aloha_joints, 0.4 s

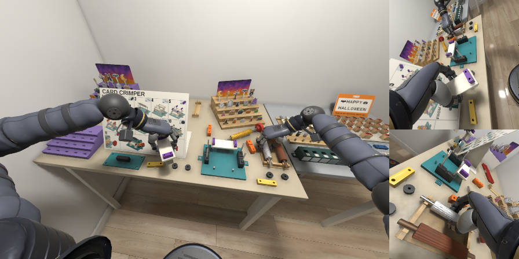R joints 71 34 -65 56 106 -84 -78, 616 -215 32, 0 0 -100, -9 100 0, 22, tips 15 28 124, 24 65 125, 6 65 125, -10 40 63, -21 39 57. L joints 89 76 -82 129 94 -58 -1, 422 212 137, 0 0 -100, -59 80 0, 44, tips 15 -17 124, 23 -77 126, 7 -77 125, -10 -43 56, -22 -42 51. Torso joints 653. Base. Camera 132 21 521, 72 18 -67, 25 -97 0
[1.545, 1.324, -1.439, 2.246, 1.646, -1.011, -0.012, 0.46, 0.015, -0.017, 0.124, 0.023, -0.077, 0.126, 0.007, -0.077, 0.125, -0.010, -0.043, 0.056, -0.022, -0.042, 0.051, 1.240, 0.602, -1.134, 0.986, 1.843, -1.473, -1.362, 0.23, 0.015, 0.028, 0.124, 0.024, 0.065, 0.125, 0.006, 0.065, 0.125, -0.010, 0.040, 0.063, -0.021, 0.039, 0.057, 0.653, 0.000, 0.000, 0.000]

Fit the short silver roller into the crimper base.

[1.546, 1.325, -1.438, 2.248, 1.646, -1.011, -0.012, 0.31, 0.017, -0.040, 0.119, 0.022, -0.064, 0.124, 0.006, -0.065, 0.122, -0.010, -0.043, 0.056, -0.021, -0.042, 0.051, 1.298, 0.613, -1.110, 1.015, 1.849, -1.532, -1.304, 0.07, 0.018, 0.057, 0.112, 0.022, 0.050, 0.120, 0.005, 0.051, 0.119, -0.010, 0.040, 0.059, -0.021, 0.040, 0.054, 0.653, 0.000, 0.000, 0.000]
